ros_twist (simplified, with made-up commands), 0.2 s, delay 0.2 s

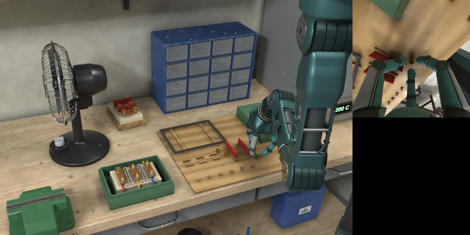R 262 -207 40, 0 0 -100, -87 50 0, 27, tips 0 -22 152, 19 11 153, -19 11 153. Base. Camera -112 836 833, 48 -70 -53, -82 -57 2

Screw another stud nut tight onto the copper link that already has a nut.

twist: {linear: {x: -0.004, y: 0.001, z: -0.032}, angular: {x: 0.00, y: 0.00, z: 0.00}}
gripper: {position: 0.027}
thumb: {thumb_x: 0.000, thumb_y: 0.000, thumb_z: 0.000}
index: {index_x: 0.000, index_y: 0.000, index_z: 0.000}
middle: {middle_x: 0.000, middle_y: 0.000, middle_z: 0.000}
cmd_vel: {linear: {x: 0.000, y: 0.000}, angular: {z: 0.00}}
